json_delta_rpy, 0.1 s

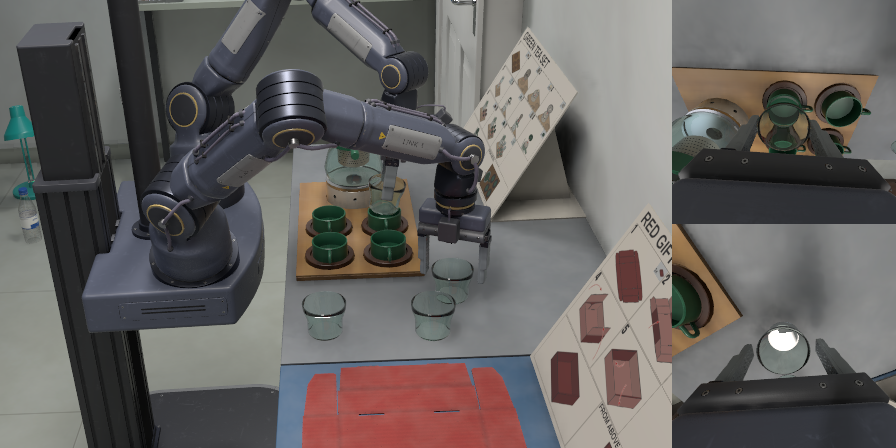R 510 -262 53, 0 0 -100, 90 -43 0, 90. L 424 -23 104, -14 1 -99, -9 -100 0, 70. Base. Camera 265 -1587 871, 3 88 -48, 100 -6 -3

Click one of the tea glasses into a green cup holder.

{"left": {"position": {"x": 0.2, "y": -0.5, "z": -1.0}, "grip": 0.55}}
